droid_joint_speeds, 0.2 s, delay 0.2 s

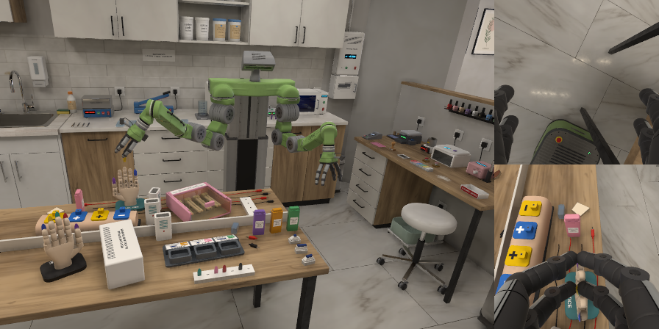R joints 47 29 78 22 17 -119 161, 427 -717 289, 5 -63 -78, -100 -6 -1, 0, tips 19 -5 146, 18 8 146, -18 7 146, -18 -8 146. L joints 12 -12 93 47 124 146 -131, 542 282 141, 27 2 -96, 45 -89 10, 126, tips 18 74 147, 18 -74 147, -18 -74 147, -18 74 147. Torso joints 619. Base. Camera 1934 -504 836, -90 23 -38, 23 97 5

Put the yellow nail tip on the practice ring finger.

[-0.06, -0.37, 0.10, 0.18, -0.12, 0.12, -0.03, 1.00, 0.000, 0.000, 0.000, 0.000, 0.000, 0.000, 0.000, 0.000, 0.000, 0.000, 0.000, 0.000, 0.00, 0.00, 0.00, 0.00, 0.00, 0.00, 0.00, 0.00, 0.000, 0.000, 0.000, 0.000, 0.000, 0.000, 0.000, 0.000, 0.000, 0.000, 0.000, 0.000, 0.000, 0.000, 0.000, 0.00]
